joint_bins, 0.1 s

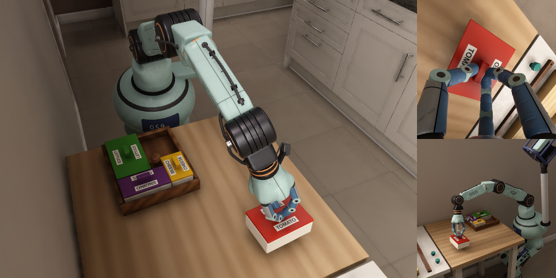R joints -9 44 48 18 67 -10, 661 189 102, 13 34 -93, 96 19 20, 7, tips 0 -23 146, 6 3 146, -5 2 146. Torso joints 147. Base. Camera 1048 -93 744, -71 20 -68, 27 96 0

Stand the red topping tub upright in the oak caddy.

128 112 146 125 122 143 18 128 128 128 128 128 128 128 128 128 128 128 128 128
